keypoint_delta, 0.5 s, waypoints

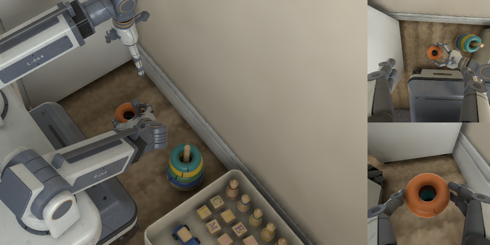R -108 1696 991, -36 66 66, 87 -1 49, 81, tips 0 -52 146, 12 46 147, -12 45 146. L -113 1435 1041, 0 100 0, 60 0 -80, 126, tips 0 75 145, 12 -74 147, -12 -74 147. Camera 1841, 3 87 50, 100 -4 0

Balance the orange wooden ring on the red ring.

R499500500493500496510500504t500494500i500506500m500505500 L500500500
